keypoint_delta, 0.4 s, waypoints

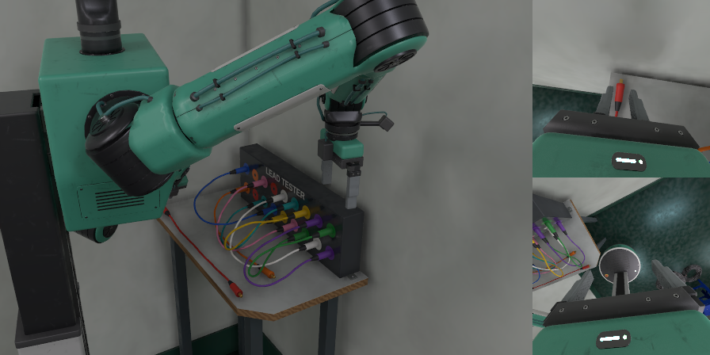R 150 518 1049, 0 100 0, 31 0 -95, 110. L -350 867 1711, -31 79 53, 87 1 50, 30. Base. Camera 1738, 0 42 91, 100 0 0

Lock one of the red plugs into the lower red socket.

R500500500 L501557500498499501498500500 B500500500
